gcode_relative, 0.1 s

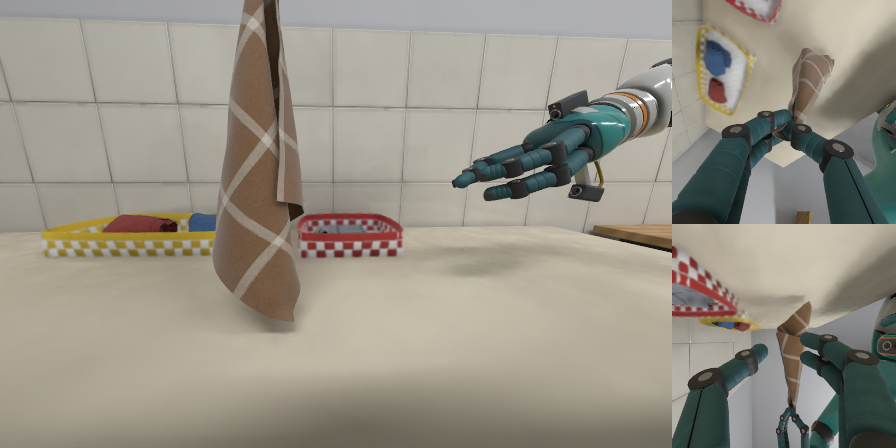R 448 -189 926, 0 91 -42, -100 -1 -2, 34, tips 0 -26 146, 12 25 146, -12 25 147. L 437 41 1127, 10 40 -91, -87 -40 -27, 0, tips 0 5 145, 12 -1 147, -12 -3 147. Base. Head -3 12. Camera 185 -5 932, 98 -5 -21, -5 -100 0

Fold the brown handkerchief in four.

T1 G91 G1 X0.0 Y0.0 Z0.0 A0.0 B0.0 C0.0 S34.8
T2 G91 G1 X-0.2 Y-0.4 Z0.4 A-2.8 B0.0 C1.1 S0.0
